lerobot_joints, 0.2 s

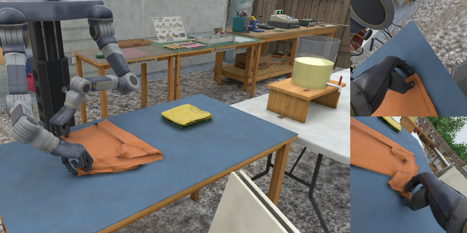R joints 21 44 -9 49 52 -84 -82, 597 -215 18, 7 15 -99, 40 90 17, 25, tips 15 27 124, 24 67 125, 6 67 125, -10 40 66, -22 39 59. L joints 2 37 -73 90 44 -67 -15, 315 -152 15, 0 6 -100, -4 100 6, 19, tips 15 -30 124, 24 -64 125, 6 -64 125, -10 -41 66, -21 -39 59. Torso joints 565. Base. Camera 1480 -600 639, -66 63 -41, 68 73 3
{"right_j1.pos": 21.2, "right_j2.pos": 43.7, "right_j3.pos": -9.1, "right_j4.pos": 48.5, "right_j5.pos": 52.5, "right_j6.pos": -84.2, "right_j7.pos": -82.2, "right_grip.pos": 26, "right_thumb_x.pos": 15.0, "right_thumb_y.pos": 27.0, "right_thumb_z.pos": 124.2, "right_index_x.pos": 23.8, "right_index_y.pos": 66.6, "right_index_z.pos": 125.3, "right_middle_x.pos": 6.4, "right_middle_y.pos": 66.5, "right_middle_z.pos": 125.3, "right_ring_x.pos": -10.0, "right_ring_y.pos": 39.9, "right_ring_z.pos": 65.9, "right_little_x.pos": -21.5, "right_little_y.pos": 38.9, "right_little_z.pos": 59.5, "left_j1.pos": 1.9, "left_j2.pos": 36.7, "left_j3.pos": -72.8, "left_j4.pos": 89.7, "left_j5.pos": 43.6, "left_j6.pos": -67.0, "left_j7.pos": -15.1, "left_grip.pos": 20, "left_thumb_x.pos": 14.9, "left_thumb_y.pos": -29.5, "left_thumb_z.pos": 124.1, "left_index_x.pos": 23.7, "left_index_y.pos": -63.8, "left_index_z.pos": 125.1, "left_middle_x.pos": 6.0, "left_middle_y.pos": -63.7, "left_middle_z.pos": 125.4, "left_ring_x.pos": -9.7, "left_ring_y.pos": -40.6, "left_ring_z.pos": 65.7, "left_little_x.pos": -21.4, "left_little_y.pos": -39.2, "left_little_z.pos": 59.2, "t1.pos": 565.3, "forward.pos": 0.0, "left.pos": 0.0, "turn_left.pos": 0.0}

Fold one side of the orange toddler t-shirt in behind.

{"right_j1.pos": 21.0, "right_j2.pos": 43.7, "right_j3.pos": -9.0, "right_j4.pos": 48.2, "right_j5.pos": 52.6, "right_j6.pos": -83.9, "right_j7.pos": -82.3, "right_grip.pos": 10, "right_thumb_x.pos": 16.1, "right_thumb_y.pos": 40.6, "right_thumb_z.pos": 120.7, "right_index_x.pos": 22.8, "right_index_y.pos": 61.2, "right_index_z.pos": 123.7, "right_middle_x.pos": 5.9, "right_middle_y.pos": 60.7, "right_middle_z.pos": 123.2, "right_ring_x.pos": -10.0, "right_ring_y.pos": 39.9, "right_ring_z.pos": 62.9, "right_little_x.pos": -20.5, "right_little_y.pos": 39.9, "right_little_z.pos": 57.5, "left_j1.pos": 2.3, "left_j2.pos": 36.5, "left_j3.pos": -72.9, "left_j4.pos": 89.9, "left_j5.pos": 43.6, "left_j6.pos": -67.2, "left_j7.pos": -15.3, "left_grip.pos": 5, "left_thumb_x.pos": 16.0, "left_thumb_y.pos": -42.6, "left_thumb_z.pos": 120.5, "left_index_x.pos": 22.7, "left_index_y.pos": -58.4, "left_index_z.pos": 123.6, "left_middle_x.pos": 6.0, "left_middle_y.pos": -57.7, "left_middle_z.pos": 122.8, "left_ring_x.pos": -9.7, "left_ring_y.pos": -40.6, "left_ring_z.pos": 62.7, "left_little_x.pos": -20.9, "left_little_y.pos": -39.2, "left_little_z.pos": 56.7, "t1.pos": 565.2, "forward.pos": 0.1, "left.pos": 0.0, "turn_left.pos": 0.0}
